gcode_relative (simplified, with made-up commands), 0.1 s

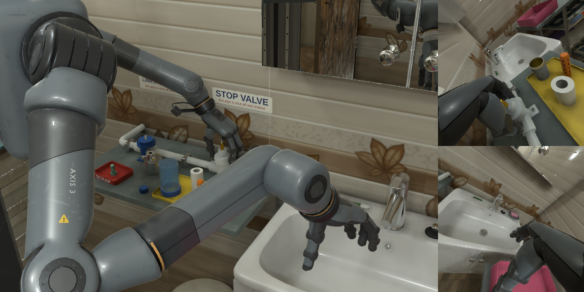R 389 -425 216, 0 1 -100, 100 0 0, 96, tips 17 -13 122, 29 106 123, 6 107 125, -18 107 121. L 570 187 69, 0 1 -100, -44 90 1, 48, tips 18 -14 124, 26 -79 125, 6 -78 124, -13 -42 57. Base. Camera -158 -917 819, 48 74 -48, 82 -56 -5

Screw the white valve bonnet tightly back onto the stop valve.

T2 G91 G1 X-0.1 Y-0.5 Z-0.2 A-0.1 B-0.2 C6.4 S55.8
T2 M100 (thumb) -1.0 -0.1 0.0
T2 M100 (index) -0.4 0.9 0.0
T2 M100 (ring) 0.0 0.9 1.9
